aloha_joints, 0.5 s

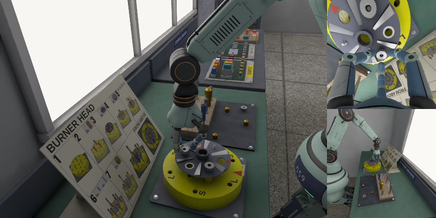R joints 5 20 108 1 44 1, 451 -45 972, 1 -1 -100, 99 -12 1, 33, tips 0 -24 146, 21 12 147, -22 12 147. Torso joints 282. Base. Camera 542 529 1448, -5 -86 -51, -99 9 -5
[0.095, 0.348, 1.885, 0.011, 0.772, 0.018, 0.23, 0.000, -0.024, 0.146, 0.021, 0.012, 0.147, -0.022, 0.012, 0.147, 0.282, 0.000, 0.000, 0.000]

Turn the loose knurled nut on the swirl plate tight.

[0.096, 0.349, 1.883, 0.012, 0.777, -1.162, 0.23, 0.000, -0.024, 0.146, 0.021, 0.011, 0.147, -0.021, 0.012, 0.147, 0.282, 0.000, 0.000, 0.000]
